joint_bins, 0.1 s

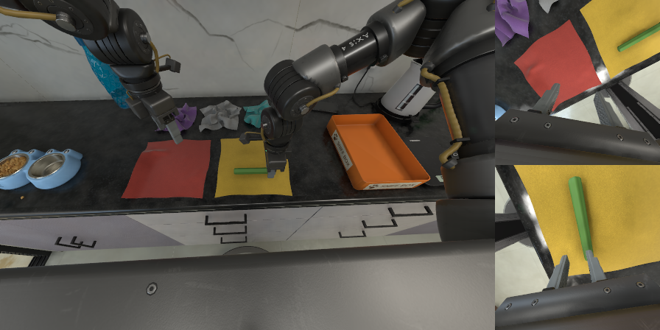R joints 113 11 -117 123 -60 7 110, 410 -95 55, 0 0 -100, 100 -2 0, 33. L joints 135 24 -122 119 -60 30 136, 451 187 202, 0 0 -100, -71 -70 -1, 65. Torso joints 684. Base. Head -3 56. Camera 121 -4 518, 56 -3 -83, -5 -100 0

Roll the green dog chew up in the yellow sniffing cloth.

129 129 128 133 128 127 131 76 123 119 130 133 134 120 128 132 128 128 128 128 128 128
